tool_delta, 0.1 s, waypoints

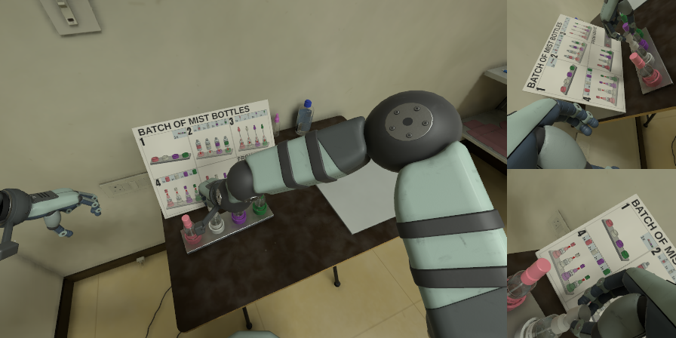R -112 517 333, -6 100 8, -60 -10 79, 13, tips 12 26 104, 20 52 105, 5 51 105, -9 36 47. L -380 450 247, 0 100 -1, -50 -1 -87, 49, tips 12 -8 104, 20 -70 105, 5 -70 105, -8 -34 55. Base. Head 0 48. Camera 661, 0 74 67, 100 0 0

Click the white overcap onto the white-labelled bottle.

R500499510501500500487t500510497i498494498m500496498r500500500 L500500500500500500501t500501500i500500500m500500500r500500498 B500500500 E498499
